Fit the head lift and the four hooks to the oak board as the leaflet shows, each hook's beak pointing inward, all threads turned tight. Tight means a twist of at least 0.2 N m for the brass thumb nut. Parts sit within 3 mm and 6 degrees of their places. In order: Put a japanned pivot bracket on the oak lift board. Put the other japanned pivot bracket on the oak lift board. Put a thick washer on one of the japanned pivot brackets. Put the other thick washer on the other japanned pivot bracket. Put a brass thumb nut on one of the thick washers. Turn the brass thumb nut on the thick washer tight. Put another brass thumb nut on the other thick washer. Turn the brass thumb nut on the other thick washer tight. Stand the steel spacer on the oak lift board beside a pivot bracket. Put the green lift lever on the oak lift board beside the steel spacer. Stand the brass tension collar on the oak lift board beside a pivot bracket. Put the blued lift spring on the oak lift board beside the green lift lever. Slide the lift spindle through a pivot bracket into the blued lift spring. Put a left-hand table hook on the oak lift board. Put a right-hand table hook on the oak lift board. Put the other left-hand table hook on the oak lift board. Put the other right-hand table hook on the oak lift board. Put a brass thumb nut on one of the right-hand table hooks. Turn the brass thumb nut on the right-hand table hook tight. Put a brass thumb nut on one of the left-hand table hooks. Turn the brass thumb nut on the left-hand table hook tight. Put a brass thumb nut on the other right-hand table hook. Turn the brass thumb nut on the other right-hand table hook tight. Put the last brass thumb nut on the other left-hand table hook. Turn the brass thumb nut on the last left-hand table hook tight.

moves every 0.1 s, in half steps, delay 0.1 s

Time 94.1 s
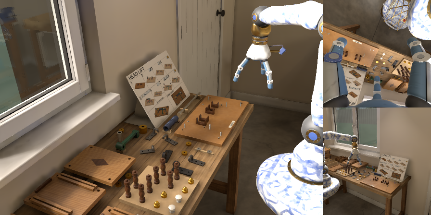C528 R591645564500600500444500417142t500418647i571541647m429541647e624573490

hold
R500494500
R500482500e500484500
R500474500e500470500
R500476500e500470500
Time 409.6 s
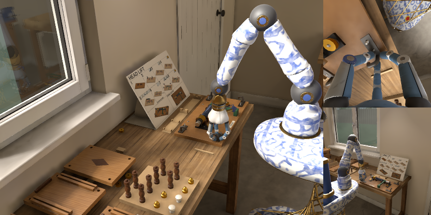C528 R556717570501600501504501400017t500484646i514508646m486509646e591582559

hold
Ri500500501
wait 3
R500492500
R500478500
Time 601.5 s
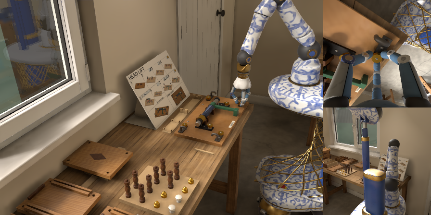C528 R599717650500600500583500444022t500480646i516509646m483510647e635583665

R502498499500618500500t500511495i487493493m514491492
R500498500500618500500i488495494m513490493
R500498500500616500500i488496494
R500498500500616500500t500509496e506500464
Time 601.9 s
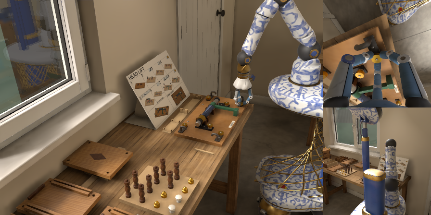C528 R599717650500600500519500402019t500482645i515507645m485511646e636582658

R500498500500616500500
R500498500500616500500
R500498503500616500500m512489492
R501498502500616500500
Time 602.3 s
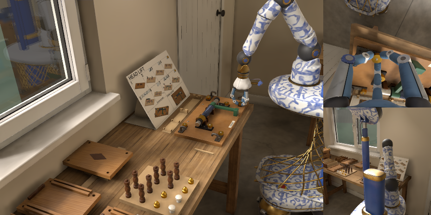C528 R599717650500600500436501423019t500482645i515507645m485511646e637582651

R501498502500614500500t500507497i490497495m509491494e508504462
R501498502500614500500t500502499i496499499m503497499
R501498502500608500500t500499500i501500500m499500500
R503498503500566500500t500499500i501500500m499501500
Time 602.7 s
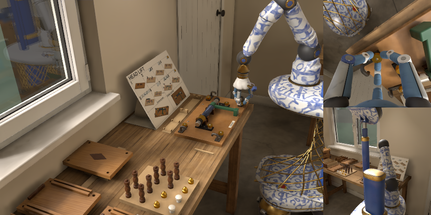C528 R598717650500600500400500501020t500482646i515508645m484511646e638584643

R501498502500522500500t500498500i501501500m498501500
hold
Rt500499500i499501499
R501500502500490500500
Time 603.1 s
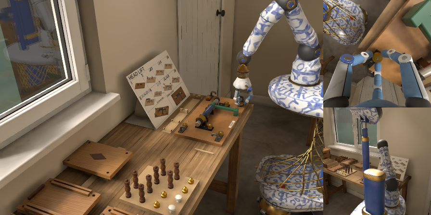C528 R599717650500600500405500531025t500480646i519508646m483512646e639584641

R501498502500450500500i498501499
R500494500500406500500
R500494500500388500500
R500498500500384500500e498494528
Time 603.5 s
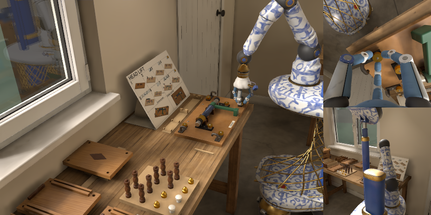C528 R599716650500600500401500483025t500480646i517510645m482512646e639583644

R500500500500384500500i500499500
R500500500500384500500
R501500502500384500500t500499500i501500500m499500500
R500500500500384500500i501501501
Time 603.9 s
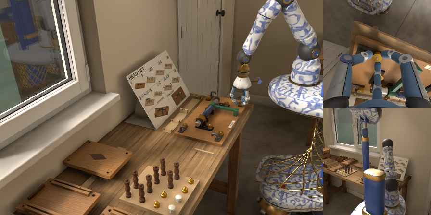C528 R599716650500600500451500413025t500480646i517509645m482512647e638582651

R500500500500384500500
R501502502500384500500t500499501i501501501m499499500
R501504502500386500500t500499501i501501500m499499500
R500502500500386500500t500501500i498499500m502498500e494504524
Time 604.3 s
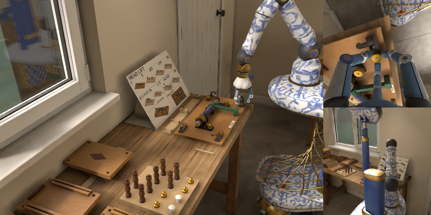C528 R599717650500600500538500407028t500478646i519510646m481512647e637582659

R500502500500384500500t500505500i496498500m504497500
R501500502500400500500
R501500502500484500500t500502499i497499499m504498498
R502500499500572500500t500506497i493496496m510495495
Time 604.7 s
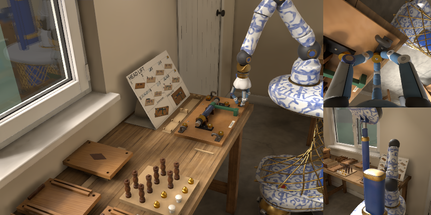C528 R599717650500600500590500456023t500481647i516509646m482510647e635583665

R502500499500610500500t500509495i489494493m514492492
R500498500500616500500t500511495i489494493m514491492
R500498500500616500500t500510495i490494494
R500498500500618500500m512491493
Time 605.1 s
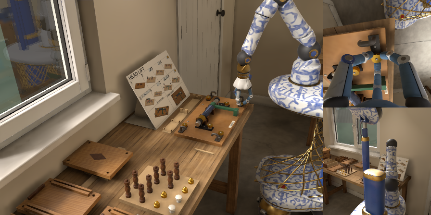C528 R599717650501600500531500405020t500481646i514508645m485511646e636582660

R501498502500616500500m512490493e508498462
R501498502500616500500
R501498502500616500500
R501498502500616500500
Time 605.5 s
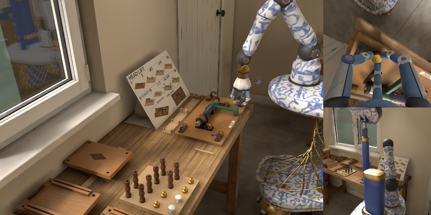C528 R599717650500600500445500417020t500482645i514509645m485511646e637582652

R501498502500616500500
R501498502500616500500t500506497i492495496m509492495
R503498503499616498500t500502499i497498499m503497499e508506462
R504496502499600498500t500499500i500501500m499500500
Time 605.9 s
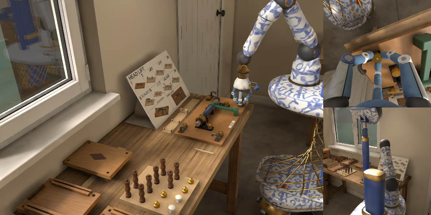C528 R598717650500600500400500490020t500482645i515509645m485511646e638583645

R503494500500518500500t500499500i500501500m499500500
R503494500500428500500t500499500i500501500m498500500
R501496502500390500500t500499500i500500499
R500498500500384500500
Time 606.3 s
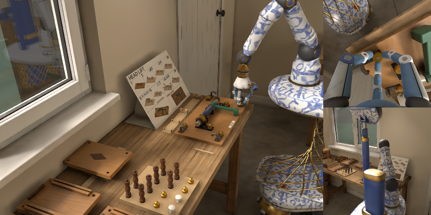C528 R599717650500600500400500495024t500481645i516511646m483512647e639583644

R500498500501384502500i499498499
R500500500501384502500
R500500500500382500500
R500500500502384499500e493498526
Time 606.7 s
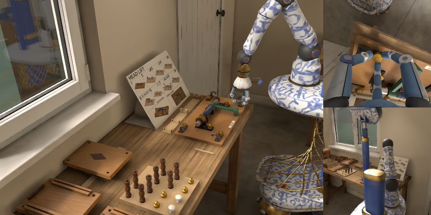C528 R599716650500600500451500413024t500480645i516510645m482512647e638582652

R500500500502384499500
R502502499500384500500m501500499
R501504502500386500500i501500500m500500499
R501504502500386500500t500498501i501500501m501497500
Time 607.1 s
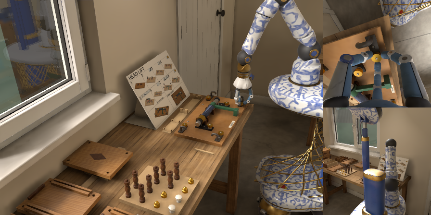C528 R599717650500600500537500407024t500480645i516510645m483512646e637582658

R501502502500384500500i499499502m498499501e495504528
R501500502500400500500
R500498500500484500500t500502499i499499499m503498499
R500498500500572500500t500508498i493496496m510494496
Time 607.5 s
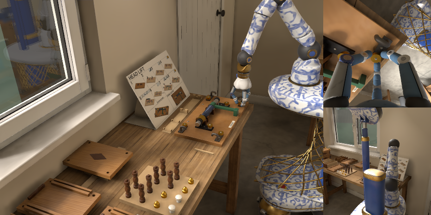C528 R599717650500600500590500456025t500478646i516509647m481511647e635583665

R499500498500610500500t500512496i488493493m515491493
R499500498500616500500t500511495i488493493m514491492
R500500500498616501500
R500500500498618501500i488494494m512490493e506500464
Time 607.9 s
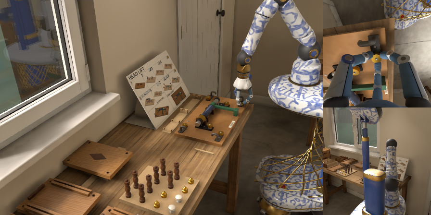C528 R599717650500600500531500405019t500482646i514508645m486511646e636582659

R501498502500616500500t500509496m511489493
R501498502500616500500
R501498502499616498500
R501498502499616498500
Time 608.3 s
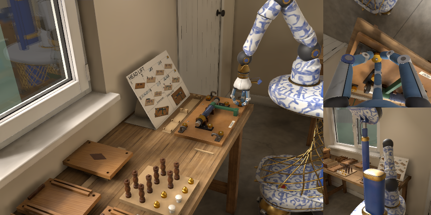C528 R599717650500600500455500411019t500482645i514508645m485511646e637582652

R501500502500616500500
R503500503500616500500t500507497i491495495m508491495
R503498503499616498500t500502499i497498498m503497498e506506461
R504498502499606498500t500499500i500501500m499500500
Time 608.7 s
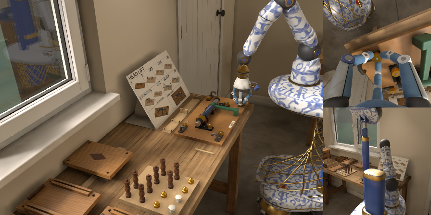C528 R598717650500600500400500490020t500482645i515509645m486511646e638583645

R504500502502566499500t500498500i500501500m498500500
R504500502502522499500i500501500m498499500
R501500502500504500500
hold
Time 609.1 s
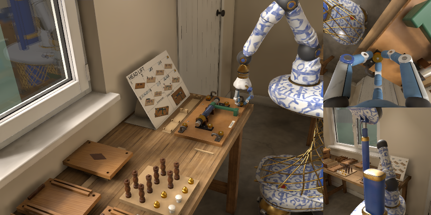C528 R599717650500600500405500531025t500480645i518510646m484513646e639584640

R500500500500492500500
R500496500500454500500i498500499
R500494500500416500500
R500496500500400500500
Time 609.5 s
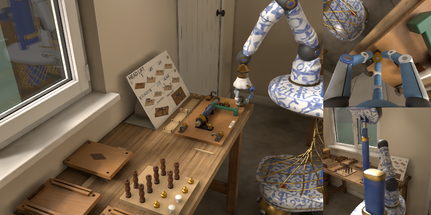C528 R599717651500600500400500508025t500480645i517511646m483512646e639584641

R500498500500398500500i498499499
R500498500500398500500i498499499
R500500500500396500500i500499500
R501500502500396500500
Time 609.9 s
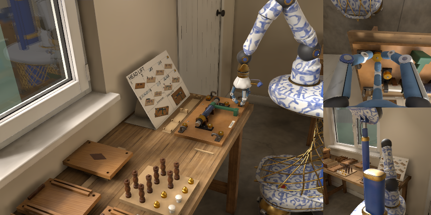C528 R599716650500600500424500435024t500480645i516510645m483512646e638582649

R501500502500398500500e497498521
R500502500500398500500
R500502500501398502500
R501502502501398502500
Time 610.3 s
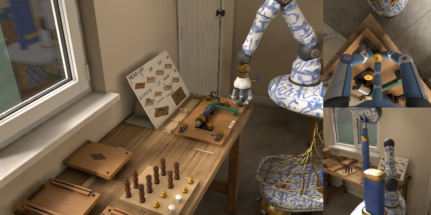C528 R599717650500600500493500400024t500480645i516510645m483512646e637582654

R501502502500398500500
R500502500502398499500
R500502500502404499500t500497501i500500501m498499500
R501500502500442500500i498499501
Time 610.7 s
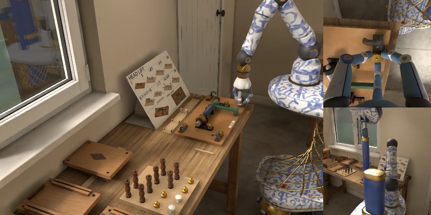C528 R599717650500600501565500424024t500480645i517510645m483512646e636582661

R501500502498482501500
R500500500500498500500i496498500
Rt500503499i496497498m504497498
Rt500512495i486492492m515492493
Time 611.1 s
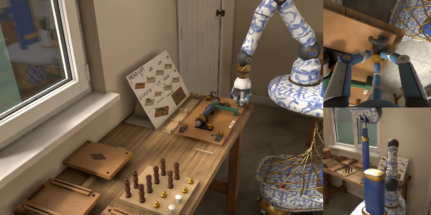C528 R599717650500600500577500437026t500477646i515509647m481511646e635582663

Rt500519491i477487484m523487486
Rt500517491i476486483m524486485
Rt500510495i482491489m517490491
Rt500509496i483492490m516490491
Rt500511495i482492489m517490490
Rt500513494i479491487m520488488
Rt500515493i477489485m522487486
R500498500500506500500t500516492i476489484m523486485
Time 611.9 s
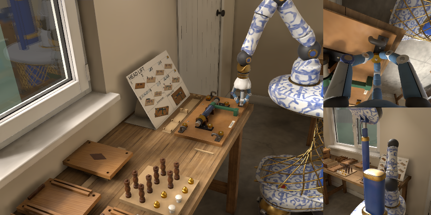C528 R599717650500600500577500436018t500482644i514507645m484510645e635583663

R499498498500544500500
R499498498498584501500
R499498498498602501500
R499498498500608500500e506498464
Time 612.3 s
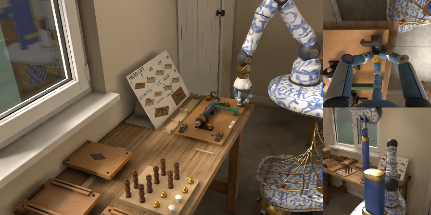C528 R599717650500600500544500410018t500483644i514506645m484510645e636582661

R497498500500608500500
R498498501500602500500t500515492i475490484m522485485
R498498501500578500500
R498498501500554500500i473492483m520483485
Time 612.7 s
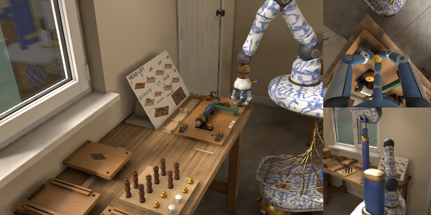C528 R599718650500600500469500405018t500483644i515506645m486511645e637582654

R500498503500544500500
R500498503500542500500
R501498502500542500500m517481486
R501498502500542500500
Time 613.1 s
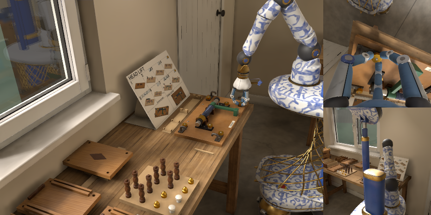C528 R598717650500600500440500420018t500482645i514507646m488512644e637582651

R503498503500542500500
R503498503500540500500e504500483
R501498502500530500500i473491483m516479486
R501498502500520500500
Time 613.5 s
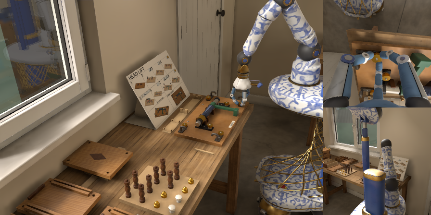C528 R598717650500600500419500441018t500482645i515507646m488513644e637583648

R503498503500516500500i472492483m514478487
R503498503500516500500
R500500500500496500500t501516492m513477487
hold
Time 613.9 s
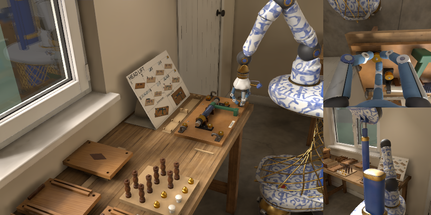C528 R598717650500600500414500449018t500482645i515507646m488513644e637583647

hold
Rt501517491i473493483m514477486
hold
Rt501511495i484494491m511488492
Rt500502499i497499499m502497499
Rt500499500i501500500m499500500
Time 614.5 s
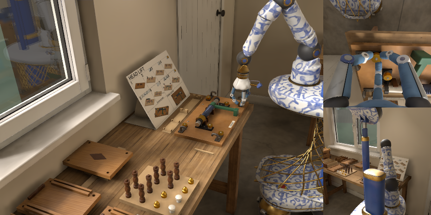C528 R598718650500600500417500445019t500481645i514508646m488512644e637583647

Rt500498500i501500500m498500500
Ri500501500
hold
Rm499499500
hold
Ri499500499
Rm500498499
hold
R500496500
R500486500
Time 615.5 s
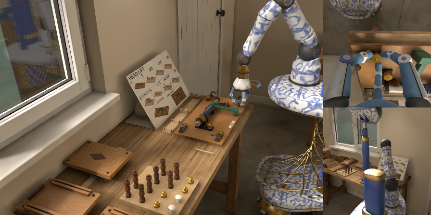C528 R598718650500600500416500446023t500479645i516509646m485513644e637583647

R496472498i499499500
R485452489
R469432479t500500501i504502501m497500502
R449418467t500499501m496500502
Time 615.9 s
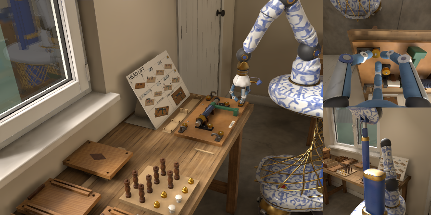C528 R598713650500600500416500446022t500479645i515508645m485512644e642580647

R436410457t500498501i504503501m496500502
R426406452m497500501
R424406449500502500500
R422406448i501501500
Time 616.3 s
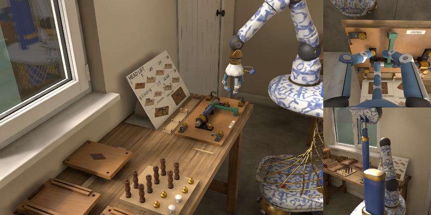C528 R586695642500600500416500446028t500478646i519511646m482512646e647578646

R424408449
R427414454e474522478
R438430461e472522479
R458452472e477518485
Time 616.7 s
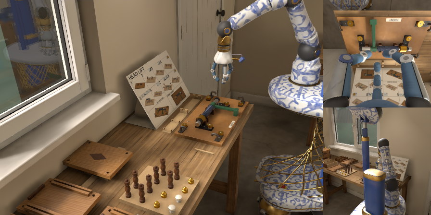C528 R567672630500600500416500446030t500477646i520512646m480512646e643581642

R476472484
R489488491
R497498497
hold
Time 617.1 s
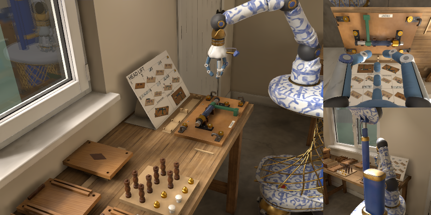C528 R561665625500600500416500446030t500477646i520512646m480512646e639584640

hold
hold
hold
hold
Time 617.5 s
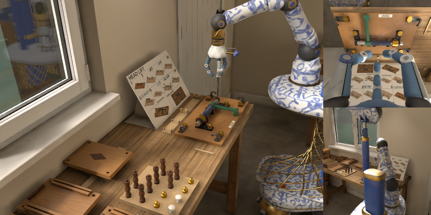C528 R561665625500600500416500446030t500477646i520512646m480512646e639584640

hold
hold
hold
hold
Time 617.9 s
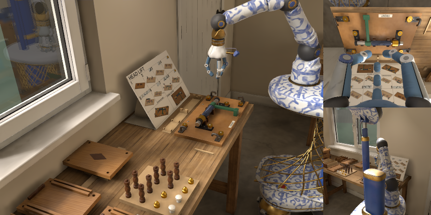C528 R561665625500600500416500446030t500477646i520512646m480512646e639584640

done
